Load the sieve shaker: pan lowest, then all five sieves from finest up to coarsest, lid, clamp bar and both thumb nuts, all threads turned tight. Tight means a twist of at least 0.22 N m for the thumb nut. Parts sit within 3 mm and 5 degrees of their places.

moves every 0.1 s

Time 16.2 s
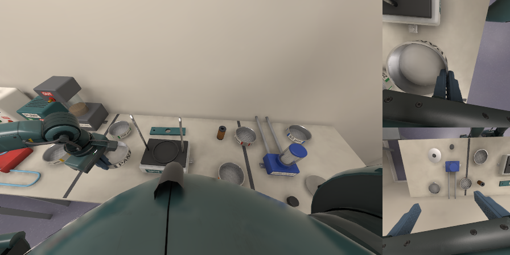C550 R609506318500600499401500488110e548468278 L422613298499600500477500403004e368534252 E493550

L542485477499502499500
L545490480499502499500e512493530
L546494483e520494540
L548495489500501500500e527494547
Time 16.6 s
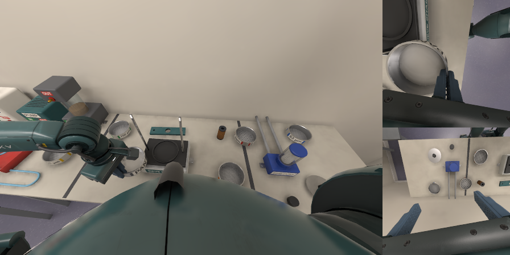C550 R609506318500600499401500488110e548468278 L444608289499600499474499403004e374531265 E493550

L549496497e535496550
L547493508e539496546
L543489519e539494538
L533487529
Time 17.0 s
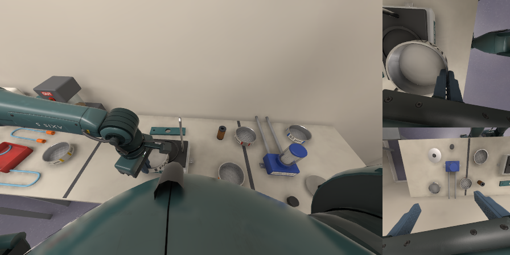C550 R609506318500600499401500488110e548468278 L464604294499600499473499404004e391529286 E493550

L522487534
L512490529
L505494520
L501496512
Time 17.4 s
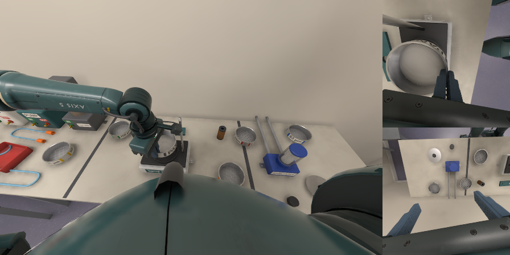C550 R609506318500600499401500488110e548468278 L468600305500600499474499404004e397527291 E493550

L500498506501499500500
L500499502
L500499501501500500500
hold
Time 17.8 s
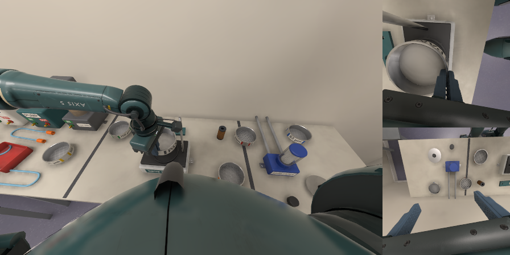C550 R609506318500600499401500488110e548468278 L468600306500600500474500403004e398527291 E493550

L500500500
L500502500
L500509501
L500518502
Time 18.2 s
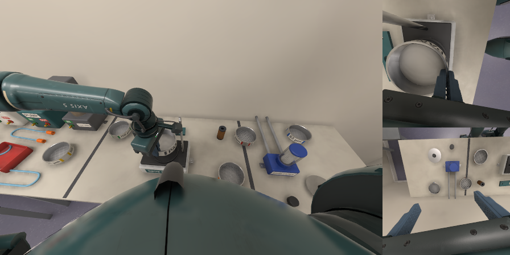C550 R610506318500600499401500488110e548468278 L468603306500600500474500403004e398528291 E493550

L499524501
L500526501
L500520500
L500513500
